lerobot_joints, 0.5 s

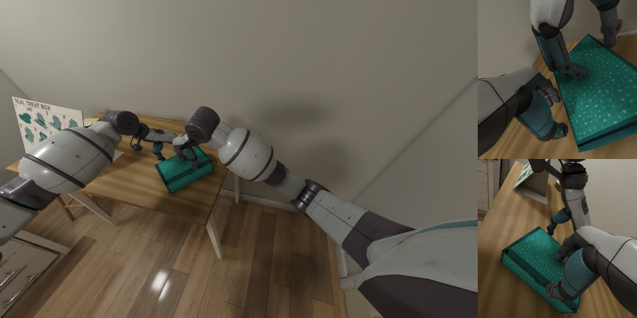R joints 63 23 -36 113 32 -90 22, 712 -27 93, 0 1 -100, 90 43 0, 57, tips 22 19 154, 30 96 155, 5 97 155. L joints 90 32 -66 84 76 -63 -31, 827 47 57, 12 9 -99, -31 95 5, 50, tips 21 -23 153, 30 -93 154, 6 -93 154. Torso joints 447. Base. Head -24 46. Camera 205 -32 584, 64 -28 -72, -40 -91 0
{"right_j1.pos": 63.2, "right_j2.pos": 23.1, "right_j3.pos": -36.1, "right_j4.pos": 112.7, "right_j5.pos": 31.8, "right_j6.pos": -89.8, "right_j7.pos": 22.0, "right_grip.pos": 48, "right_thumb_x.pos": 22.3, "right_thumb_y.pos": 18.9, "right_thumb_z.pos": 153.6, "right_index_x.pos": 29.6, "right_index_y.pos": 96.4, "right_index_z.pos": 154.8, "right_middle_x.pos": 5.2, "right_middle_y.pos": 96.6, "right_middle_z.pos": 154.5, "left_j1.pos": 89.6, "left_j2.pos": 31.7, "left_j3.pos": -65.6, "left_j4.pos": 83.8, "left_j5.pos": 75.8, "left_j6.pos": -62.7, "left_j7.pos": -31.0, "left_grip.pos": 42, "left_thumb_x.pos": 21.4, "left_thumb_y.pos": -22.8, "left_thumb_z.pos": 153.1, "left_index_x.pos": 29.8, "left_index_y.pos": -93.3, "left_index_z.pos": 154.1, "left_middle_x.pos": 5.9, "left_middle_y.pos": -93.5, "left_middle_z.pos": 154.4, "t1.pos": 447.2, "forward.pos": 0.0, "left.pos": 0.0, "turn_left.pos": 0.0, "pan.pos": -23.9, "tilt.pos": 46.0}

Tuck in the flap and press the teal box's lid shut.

{"right_j1.pos": 64.4, "right_j2.pos": 22.2, "right_j3.pos": -36.8, "right_j4.pos": 109.9, "right_j5.pos": 33.9, "right_j6.pos": -93.0, "right_j7.pos": 21.4, "right_grip.pos": 43, "right_thumb_x.pos": 21.3, "right_thumb_y.pos": 22.7, "right_thumb_z.pos": 153.6, "right_index_x.pos": 29.6, "right_index_y.pos": 95.3, "right_index_z.pos": 155.0, "right_middle_x.pos": 5.9, "right_middle_y.pos": 93.3, "right_middle_z.pos": 154.6, "left_j1.pos": 89.6, "left_j2.pos": 31.6, "left_j3.pos": -65.5, "left_j4.pos": 83.5, "left_j5.pos": 75.9, "left_j6.pos": -62.7, "left_j7.pos": -31.2, "left_grip.pos": 42, "left_thumb_x.pos": 21.2, "left_thumb_y.pos": -23.2, "left_thumb_z.pos": 152.9, "left_index_x.pos": 30.1, "left_index_y.pos": -93.1, "left_index_z.pos": 154.0, "left_middle_x.pos": 6.0, "left_middle_y.pos": -93.5, "left_middle_z.pos": 154.3, "t1.pos": 446.9, "forward.pos": -0.1, "left.pos": 0.0, "turn_left.pos": 0.0, "pan.pos": -23.9, "tilt.pos": 46.0}
